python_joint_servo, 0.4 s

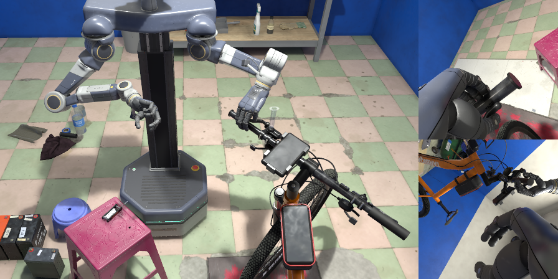R joints 60 43 -131 131 -53 -53 -10, 407 -13 981, 100 -9 1, 9 100 0, 31, tips 15 23 124, 24 70 126, 7 70 125, -10 40 66, -21 39 59. L joints 69 78 -50 86 93 -97 -30, 471 359 1049, 0 0 -100, -71 70 0, 24, tips 18 -36 123, 21 -74 125, 4 -74 125, -12 -76 122, -21 -39 60. Torso joints 524. Camera 1557 159 1933, -75 5 -66, 5 100 2
right.servo_j([1.052, 0.753, -2.288, 2.293, -0.925, -0.933, -0.178])
right.gripper.move(0.031)
right.move_thumb(0.015, 0.023, 0.124)
right.move_index(0.024, 0.070, 0.126)
right.move_middle(0.007, 0.070, 0.125)
right.move_ring(-0.010, 0.040, 0.066)
right.move_little(-0.021, 0.039, 0.059)
left.servo_j([1.205, 1.357, -0.865, 1.495, 1.625, -1.698, -0.528])
left.gripper.move(0.024)
left.move_thumb(0.018, -0.036, 0.123)
left.move_index(0.021, -0.074, 0.125)
left.move_middle(0.004, -0.074, 0.125)
left.move_ring(-0.012, -0.076, 0.122)
left.move_little(-0.021, -0.039, 0.060)
torso.move(0.524)

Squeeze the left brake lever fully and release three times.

right.servo_j([1.052, 0.754, -2.285, 2.290, -0.923, -0.929, -0.175])
right.gripper.move(0.032)
right.move_index(0.024, 0.069, 0.126)
right.move_middle(0.006, 0.070, 0.125)
right.move_little(-0.022, 0.039, 0.059)
left.servo_j([1.194, 1.364, -0.865, 1.489, 1.625, -1.690, -0.521])
left.gripper.move(0.063)
left.move_thumb(0.011, -0.007, 0.127)
left.move_index(0.021, -0.087, 0.124)
left.move_middle(0.004, -0.086, 0.124)
left.move_ring(-0.012, -0.085, 0.121)
left.move_little(-0.021, -0.039, 0.059)
